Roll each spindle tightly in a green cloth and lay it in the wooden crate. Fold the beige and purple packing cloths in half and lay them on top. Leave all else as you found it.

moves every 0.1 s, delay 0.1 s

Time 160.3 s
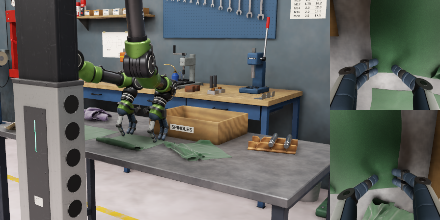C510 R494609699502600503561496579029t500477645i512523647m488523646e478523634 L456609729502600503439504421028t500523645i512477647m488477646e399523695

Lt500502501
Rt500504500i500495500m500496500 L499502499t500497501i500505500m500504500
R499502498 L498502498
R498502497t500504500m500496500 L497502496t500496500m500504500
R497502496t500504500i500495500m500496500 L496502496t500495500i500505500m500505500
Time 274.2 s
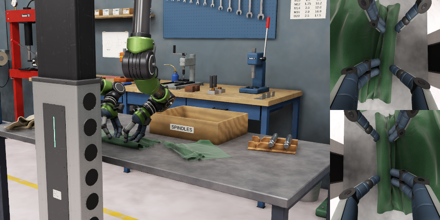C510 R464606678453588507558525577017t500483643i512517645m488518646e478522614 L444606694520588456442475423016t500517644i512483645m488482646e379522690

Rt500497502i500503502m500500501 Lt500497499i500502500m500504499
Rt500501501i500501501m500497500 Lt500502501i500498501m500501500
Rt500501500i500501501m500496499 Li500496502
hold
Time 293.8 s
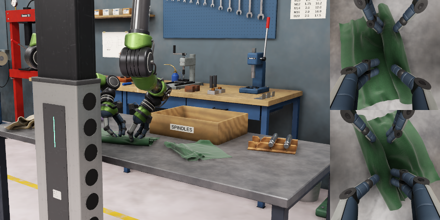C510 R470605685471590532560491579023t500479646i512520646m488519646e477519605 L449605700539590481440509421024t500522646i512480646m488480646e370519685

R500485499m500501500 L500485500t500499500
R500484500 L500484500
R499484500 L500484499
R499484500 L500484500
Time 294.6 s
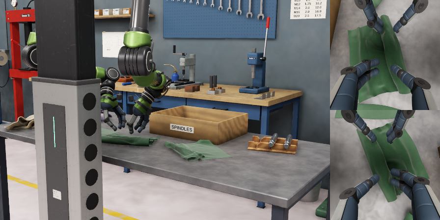C510 R470596685471590532560491579023t500479646i512520646m488519646e476518602 L449596701539590481440509421023t500521646i512480646m488480646e367518684

hold
hold
B496500500
B485500500
B470500500
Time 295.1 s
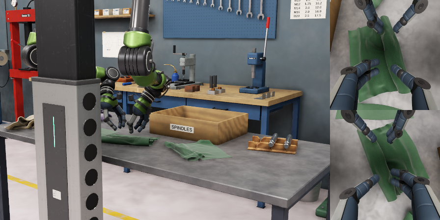C510 R469596685471590532560492579023t500479646i512520646m488519646e476518601 L449595700539590481440509421023t500521646i512480646m488480646e367518684

B456500501
B446500501
B442500501
L499499498 B445499501
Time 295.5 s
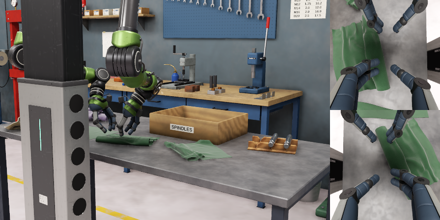C510 R458596670471590532560492580023t500479646i512520646m488519646e467518588 L438595685539590481440509421023t500521646i512480646m488480646e357518671

B455499501
B469500500
B485501500
hold
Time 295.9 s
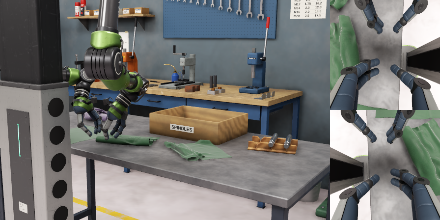C510 R447595655471590532560491579023t500479646i512520646m488519646e455518574 L427595671539590481440510420023t500521646i512480646m488480646e346518655

hold
hold
hold
hold
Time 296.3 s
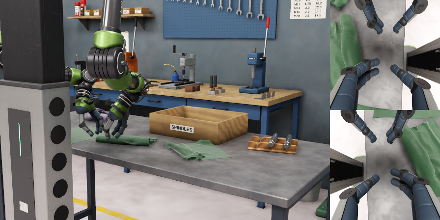C510 R448596658471590531560492580023t500479646i512520646m488519646e455518573 L428596673539590481440509420023t500521646i512480646m488480646e345518655

hold
hold
hold
hold
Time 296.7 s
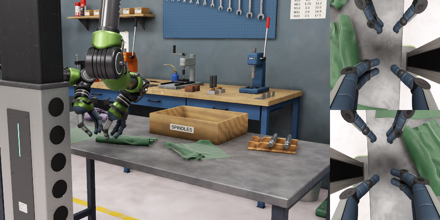C510 R447595656471590532560491580023t500479646i512520646m488519646e455518573 L427595671539590481440509420023t500521646i512480646m488480646e345518655

hold
hold
hold
R501501500501500497500 L499499502501500500500
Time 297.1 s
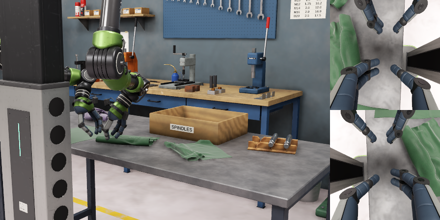C510 R448596657471590532560492580023t500479646i512520646m488519646e455518573 L427595672539590481440509420023t500521646i512480646m488480646e345518655

R504501502501500495500 L498497506502499500500
R507502505503501491500 L497495512504499500500
R510502507504501487500 L496494516505498500500
R512502509506501484500 L495493519506498500500
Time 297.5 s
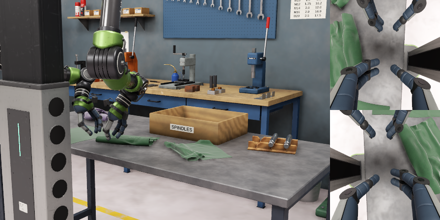C510 R449596657476591533560486579023t500479646i512520646m488519646e455518572 L427594674539591483441511420023t500521646i512480646m488480646e345518654

R513501511507501482500 L494492521507497501500
R513498514509501482500 L493491522508497501500
R512494516510501483500 L493490523508497501500
R511491518512501484500 L492490523507497501500
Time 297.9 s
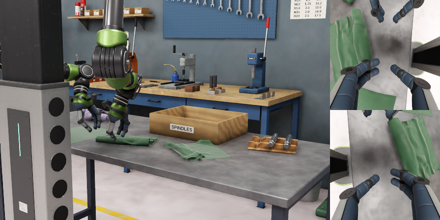C510 R454596661495591541556469577023t500479646i512520646m488519646e459517570 L425592681539592491443517419023t500521646i512480646m488480646e345518651

R510488519513501484500 L491490523507497502500
R508486520515501485500 L491490522507497502500
R507486521515501485500 L491490522507497502500
R509489521515501485500 L492491523507497501500
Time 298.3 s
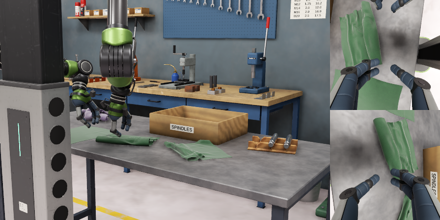C510 R457592668511584554550449570023t500479646i512520646m488519646e464516567 L422589689537593500445522419023t500521646i512480646m488480646e346517648

R511494519514502485500 L493491523506497500500
R514500517513503484500 L494492524506498500500
R515504516512503484500 L495492525506498499500
R515506516512502484500 L495493525506498499500
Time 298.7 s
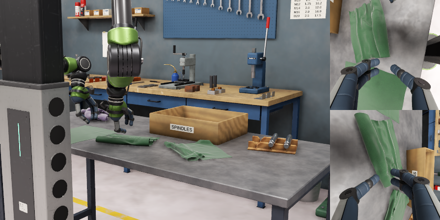C510 R462591674526571565541431560023t500479646i512520646m488519646e470516567 L420586696537593507448527419023t500521646i512480646m488480646e348517646

R513506516513501484500 L495493525506498499500
R510504517514500485500 L495493525506499499500
R506502518515499486500 L494493525505499499500
R501500518516497487500 L494493524505499499500
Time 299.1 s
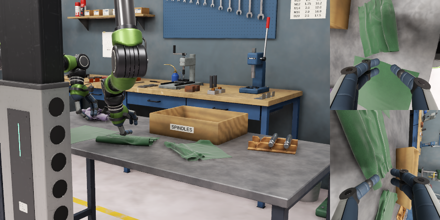C510 R466592680538555574528417548023t500479646i512520646m488519646e473517570 L418584705538591514449533420023t500521646i512480646m488480646e352518644

R496499517516495488500 L492493524505499500500
R490498517517493490500 L491493523505499500500
R486497516517491492500 L490493523505499500500
R482497514516490494500 L490493521505499500500
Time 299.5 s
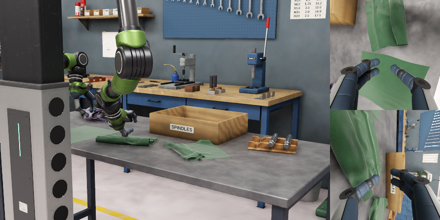C510 R465591686540536585514407533023t500479646i512520646m488519646e476518573 L416581713539590519450538422023t500521646i512480646m488480646e356518644

R481497511514490495500 L490494519504499500500
R482498508511491497500 L491495516504499501500
R485499506508493498500 L493496512
R490499504
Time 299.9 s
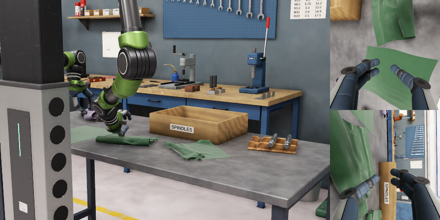C510 R459590690532520593506402519023t500479646i512520646m488519646e479518576 L413579719538589523451541423023t500521646i512480646m488480646e359519644

hold
hold
R500500499500499500500
R500500499
